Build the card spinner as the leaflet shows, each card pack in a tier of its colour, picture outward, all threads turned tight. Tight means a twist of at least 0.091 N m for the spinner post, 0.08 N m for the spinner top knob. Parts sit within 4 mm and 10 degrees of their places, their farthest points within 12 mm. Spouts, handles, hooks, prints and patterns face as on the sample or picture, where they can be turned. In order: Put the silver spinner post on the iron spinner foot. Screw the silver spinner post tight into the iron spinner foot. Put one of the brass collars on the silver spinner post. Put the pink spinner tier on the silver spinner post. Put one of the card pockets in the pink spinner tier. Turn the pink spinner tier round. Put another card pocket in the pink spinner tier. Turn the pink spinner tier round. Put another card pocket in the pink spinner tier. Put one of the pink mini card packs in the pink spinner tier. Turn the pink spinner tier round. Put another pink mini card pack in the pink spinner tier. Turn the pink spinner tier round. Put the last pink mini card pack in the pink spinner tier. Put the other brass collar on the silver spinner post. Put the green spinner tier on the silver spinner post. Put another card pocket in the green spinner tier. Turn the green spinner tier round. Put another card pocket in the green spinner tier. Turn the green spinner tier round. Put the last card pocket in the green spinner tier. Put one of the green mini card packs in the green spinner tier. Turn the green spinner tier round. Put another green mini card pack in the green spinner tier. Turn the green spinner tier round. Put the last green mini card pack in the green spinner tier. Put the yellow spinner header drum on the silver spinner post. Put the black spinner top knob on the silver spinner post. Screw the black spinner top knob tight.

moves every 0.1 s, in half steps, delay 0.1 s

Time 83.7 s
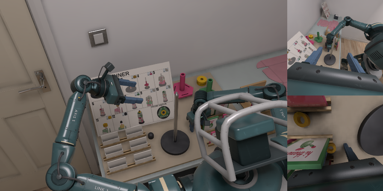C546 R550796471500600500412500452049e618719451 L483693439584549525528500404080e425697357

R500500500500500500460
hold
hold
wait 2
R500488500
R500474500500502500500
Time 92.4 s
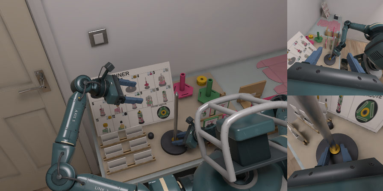C546 R519791452429564530540500592038e628732448 L483693439584549525528500404080e425697357

hold
R506498500
R514490496
R524474490
R538458484
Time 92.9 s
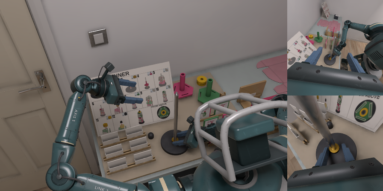C546 R521790451430564530540500592042e629732447 L483693439584549525529500404080e425697357

R548448487e551458490
R553444497e552446486
R544450528500502500500
R530466569
R519478599500502500508
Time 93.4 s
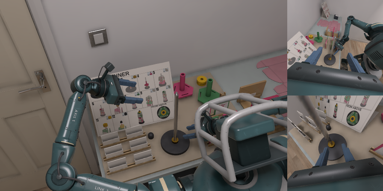C546 R533776453430564531540500591042e642721444 L483693439584549525528500404080e425697357

R515480611500504500500e500446500 Le500500500
R516480609e489440503
R514480608500502500500e480436504
R515482605501504498500e471442506
R515480598e475464505
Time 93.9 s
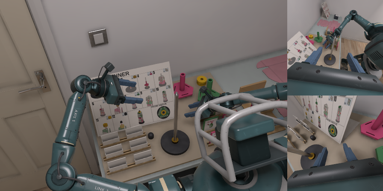C546 R538771482431564532542500591050e641706444 L483693439584549525529500404080e425697357

R515480596502504501500e486502506
R516482603502504501500e493538508
R515482605500504500500
R516482607500504500500
R515482605
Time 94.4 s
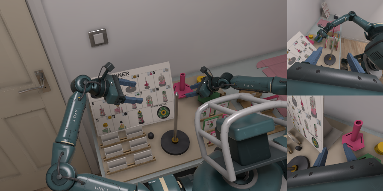C546 R542766509432564535546500589050e637708446 L483693439584549525529500404080e425697357

R515482596500504500500
R514486581
R510490557
R506494535
R503496518
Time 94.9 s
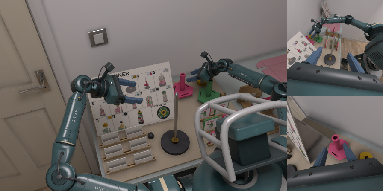C546 R545762530432564536547500588050e626717450 L483693439584549525529500404080e425697357

hold
hold
hold
hold
R493506504
R485514508
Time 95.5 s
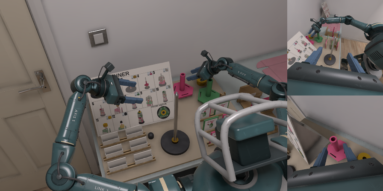C546 R545762532433564536547500588050e624718450 L483693439584549525529500404080e425697357

R474524511
R469528514
R466532515
R468530518
R473526515
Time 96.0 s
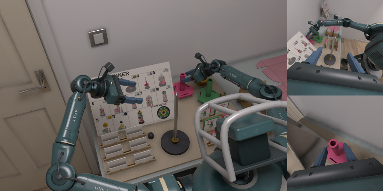C546 R538769535432564536547500588050e614722451 L483693439584549525529500404080e425697357

R481518509
R491510503
hold
hold
R500500500500502500460
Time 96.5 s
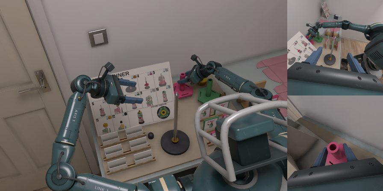C546 R534772537433564536547500588050e605725451 L483693439584549525528500404080e425697357

R502500501500502500460
R502500501500500500460
R499498502500500500460
R498500499
hold
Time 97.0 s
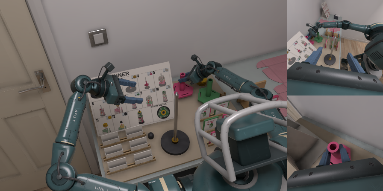C546 R534772537433564537548500588027e605725451 L483693439584549525528500404080e425697357

hold
hold
R500488500
R500472500
R500448500
R501430498
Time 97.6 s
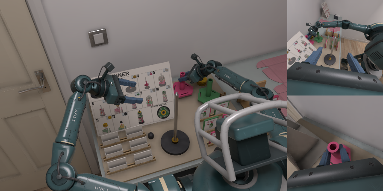C546 R534770537433564537548500588027e606724451 L483693439584549525529500404080e425697357

R504420493
R506418485
R512412466
R517406449500498500500e572432488
R522406440e575432480
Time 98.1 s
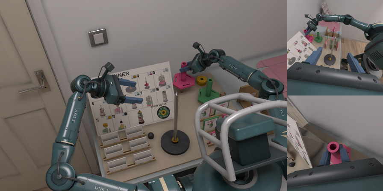C546 R536749533433564537548500588027e615711452 L483693439584549525528500404080e425697357

R523406438e566432476
R523404438e558438473
R523404438
R523404438
R522406440
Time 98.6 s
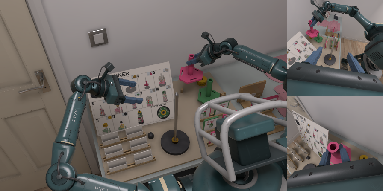C546 R542724517433564537548500588027e632694445 L483693439584549525528500404080e425697357

R519406437
R514408433
R504414424
R491424416e516454467
R477436410
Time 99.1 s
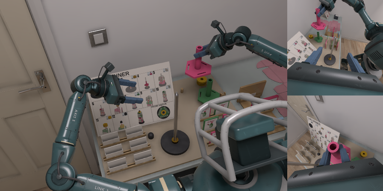C546 R546699499433564537548500588027e641683437 L483693439584549525528500404080e425697357

R464448404
R456456403
R454460403
R452462400
R454462403e475452472
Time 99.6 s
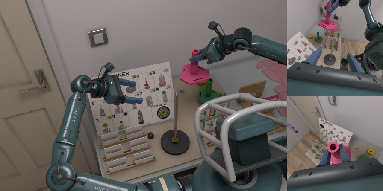C546 R536685474433564537548500588027e641671430 L483693439584549525528500404080e425697357

R454464407e472450469
R456470416
R453488447
R452508479
R462518503
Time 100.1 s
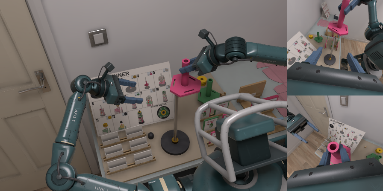C546 R524677452433564537548500588027e633660423 L483693439584549525528500404080e425697357

R474516509
R488508507
hold
hold
hold
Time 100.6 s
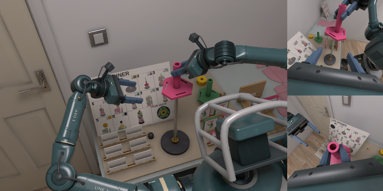C546 R517680453433564537548500588027e627659425 L483693439584549525528500404080e425697357

hold
hold
hold
R501498498
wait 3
R502508501
R502516501
R501524502
R499528502
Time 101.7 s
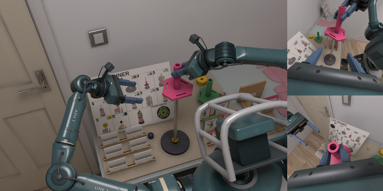C546 R518682453433564537548500588027e628659425 L483693439584549525529500404080e425697357

R500526500
R501520498
R501512498
hold
R500500500
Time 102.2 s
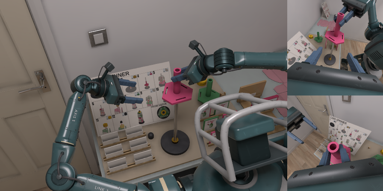C546 R518688453432564537548500588027e629661426 L483693439584549525529500404080e425697357

hold
hold
R500512500
R500528500
R502552501
R502572501e503506505
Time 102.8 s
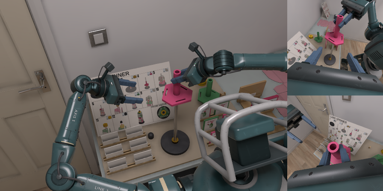C546 R518691453433564537548500588027e629661426 L483693439584549525529500404080e425697357

R500584500e498506506
R501588498e493508508
R502590499
R502590501
R500588500
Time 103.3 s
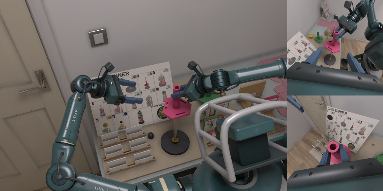C546 R518713453432564537548500588027e628664429 L483693439584549525529500404080e425697357

R500588500
R502588501e482536534
R502590499e482546539
R501590498e484558541
R500588500e486566542
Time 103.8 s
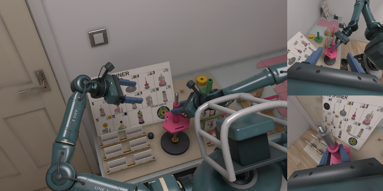C546 R518737453432564537548500588027e624673438 L483693439584549525529500404080e425697357

R502586501e487570538
R500582500e488566532
R500568500e491558524
R500548500
R502532501
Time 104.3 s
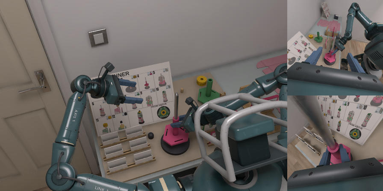C546 R518759453433564537548500588027e620690447 L483693439584549525529500404080e425697357

R500522500
R500512500
hold
hold
hold
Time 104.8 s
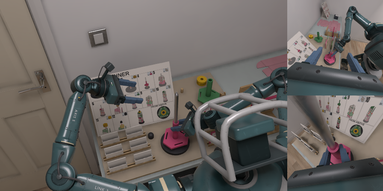C546 R518765453433564537548500588027e620696449 L483693439584549525528500404080e425697357

hold
R500498500500500500523
hold
R500500500
hold
hold
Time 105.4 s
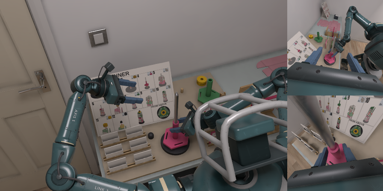C546 R518764453433564537548500588050e620696449 L483693439584549525529500404080e425697357

hold
R507496498 L501506498
R515492492 L499520496499500502500
R530482484 L498544493499500504500
R547470474e547474483 L497570491498500508500
R550450471500492500500 L496594486497500510494
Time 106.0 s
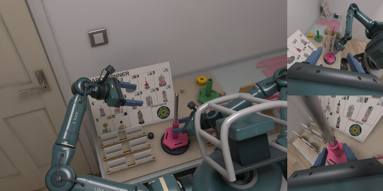C546 R521763451433564537548500588050e623695448 L483698438583550525528500404080e424699355

R541430475500478500500e573448457 L496608480497500512500
R537438482500466500500e575448449 L495608482497500510500
R544468486500460500500 L496594484497500510494
R551494488500458500500 L498582487497500510500
R546504493499466502460e516438453 L497568489498500508494
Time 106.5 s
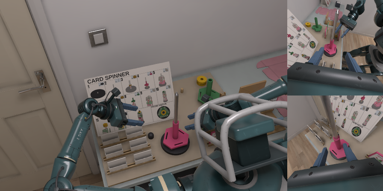C546 R533749445426564521528500596050e641682437 L482724434578558523528500404068e422707348

R528510498501478502460e508476479 L496546493
R513518500501484502460e513520504 L497530495499500504494
R509522498502486501460e531558515 L499526498
R511520497500486500500 L499526498499500504494
R513520498500486500500 L499526496
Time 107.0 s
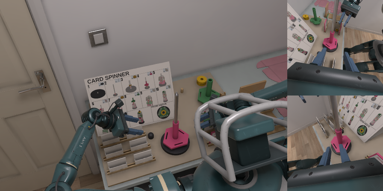C546 R541753443422563505506500600022e647680432 L482737431576561523528500404056e422710346

R514522496500486500500 L499526496499500502494
R511522497502486501500 L499526496499500502500
R511520497500486500500 L499526496499500504494
R512536495500480500500 L498548491498500506500
R506564493499470502500 L496584486498500508494e501508496
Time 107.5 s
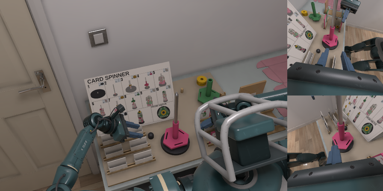C546 R544758442422562495493500600000e656698434 L481744430574563522528500404038e422711345

R502570494499468502500 L494604484495500509500
R501552496501476502500 L494602484497500512493
R501528496502486501500 L496582486497500510500
L497554491
L497528495499498504500
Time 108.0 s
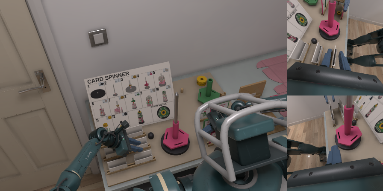C546 R545772441424561477472500596000e655713437 L480768426569570520528500404025e422714344

L499512498
R500500500 L500502500500500500500
hold
hold
hold
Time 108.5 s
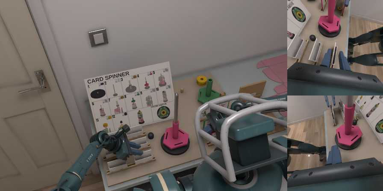C546 R545772441425562477471500596000e655713437 L480772426568571520528500404025e422715344

L502508501
L504522501
L506538500
L508546500
L508540502
L506528502
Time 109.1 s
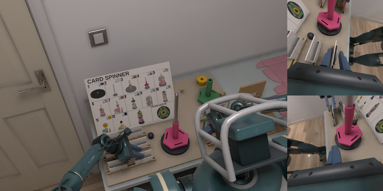C546 R545772441425562477471500596000e655713437 L481778426568570520528500404025e422717346

L502516499
hold
L500500500
L500498500500500500475
hold
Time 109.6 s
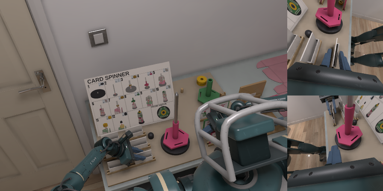C546 R545772441425562477471500596000e655713437 L482782426568570520528500404025e422718347

L500500500
hold
hold
hold
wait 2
L500488500
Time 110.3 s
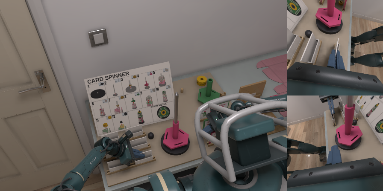C546 R545772441425562477471500596000e655713437 L482782426568570520528500404002e422718347

L500470500
L504442501e498480491
L515426505
L547438518
L581464530
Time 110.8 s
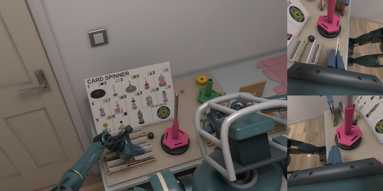C546 R545772441425562477471500596000e655713437 L483771426568571520529500404002e422715346

L599484538e512484579
L599492538500498500500e515482582
L590496533e519484577
L581500530e524488574
L571504527e528490569
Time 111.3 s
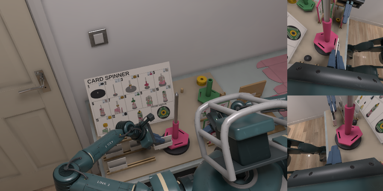C546 R545772441425562477471500596000e655713437 L507766435567571520529500404002e425711365

L565506528e531490565
L550504521
L533502514
L517502507
hold
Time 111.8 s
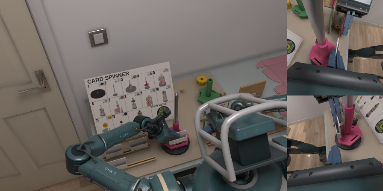C546 R545772441425562477471500596000e655713437 L523768441567571520529500404002e432708380

hold
hold
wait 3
L500506500
L498514501
L498518501
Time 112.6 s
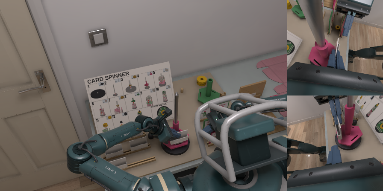C546 R545772441425562477471500596000e655713437 L523769441568571520529500404002e432709381

L500518500
L501520498
L500520500
L500512500
L500504500
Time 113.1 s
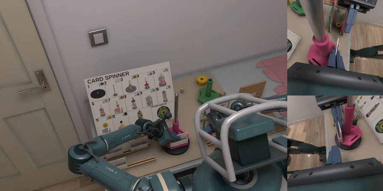C546 R545772441425562477471500596000e655713437 L523774441568571520529500404002e433711381

hold
hold
hold
L500500500500500500511
hold
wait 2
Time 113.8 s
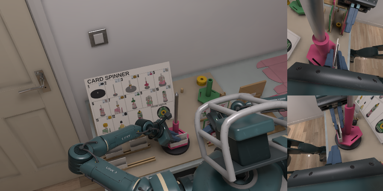C546 R545772441425562477471500596000e655713437 L523774441568571520529500404013e433712381

L498494499
L494486498
L483470495
L470456489
R497502497501502498500 L450456485
R492504493502506494500 L425472484
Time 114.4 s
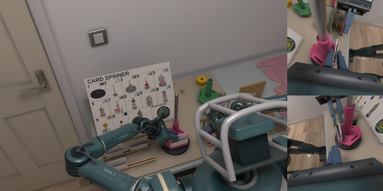C546 R545772441425562477471500596000e655713437 L519768440567571521529500404013e430710377

R481508486502512486500 L407494489e474510434
R471512479502518480500e430410531 L399512502e483514445
R469514476502520480500 L409518511500500500512e488514463
R478512481501516482500 L430516513
R488510484499512483500e412410503 L445514511
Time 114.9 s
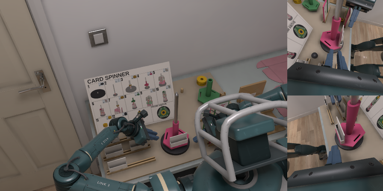C546 R540775437431571487483501599000e641696442 L496766439568571521529500404017e424712362

R490508485500512485500e437450502 L449512510
R483510480501514484500e463498512 L445514511500502500500
R475512480502520480500e469530520 L438516513
R470514487502522480500 L442516512
R470518502503518482500 L458510508
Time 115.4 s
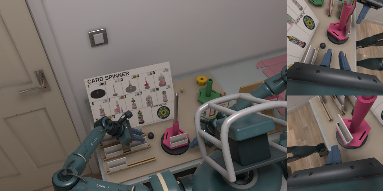C546 R535777432442582497496501600000e625687445 L481770442568570520528500404025e424714360

R483518522501512488500 L476506505
R501514538501504496500e505518506
R515508542500492500500e532522503 L500500500
R522502540500478500500e542520500
R520500539500470500500e542530500
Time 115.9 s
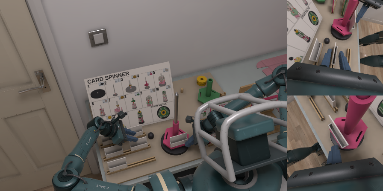C546 R533781438450587502503500600000e621691447 L475771444568570520528500404025e424715360

R516500538502466501500e541542502
R511500539502462501500e532546503
R507500540500462500500e517546505
R501500540500462500500e502542507
R495502538502462501500
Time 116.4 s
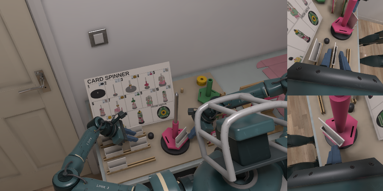C546 R537781448452587486472500596000e630702448 L475771444568571520528500404025e424715360

R489502536502462501500
R483500535502462501500
R480500532502462501500
R475502528500462500500
R472502525500462500500
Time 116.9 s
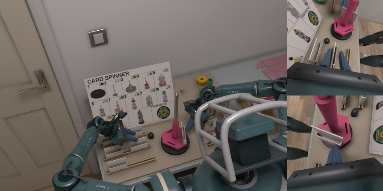C546 R535781458460587470441500581000e623711450 L475772444568571520528500404025e424715360

R467502521502462501500
R470502516502468501500
R476502510500478500500
R484502504501486498500
hold
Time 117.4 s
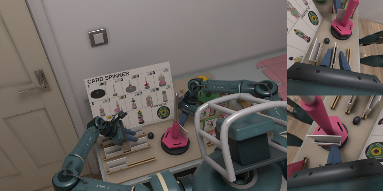C546 R528781464470586459420500560000e608716452 L475772444568571520528500404025e424715360

R498502499
R498502499502500501500
hold
R501502498
hold
